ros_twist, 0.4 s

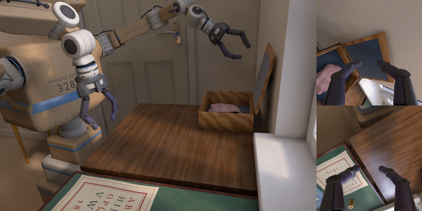R 359 -171 150, 7 6 -100, 36 93 8, 46, tips 0 -31 146, 0 31 146. L 697 306 262, 80 2 -59, 58 -20 79, 37, tips 0 27 146, 0 -26 147. Base. Camera 816 -663 457, -43 81 -39, 90 43 -10

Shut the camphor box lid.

right_twist: {linear: {x: 0.000, y: 0.000, z: 0.000}, angular: {x: 0.00, y: 0.00, z: 0.00}}
right_gripper: {position: 0.046}
right_thumb: {thumb_x: 0.000, thumb_y: 0.000, thumb_z: 0.000}
right_index: {index_x: 0.000, index_y: 0.000, index_z: 0.000}
left_twist: {linear: {x: 0.031, y: 0.028, z: 0.057}, angular: {x: -0.33, y: -0.24, z: 0.44}}
left_gripper: {position: 0.037}
left_thumb: {thumb_x: 0.000, thumb_y: 0.000, thumb_z: 0.000}
left_index: {index_x: 0.000, index_y: 0.000, index_z: 0.000}
cmd_vel: {linear: {x: 0.000, y: 0.000}, angular: {z: 0.000}}
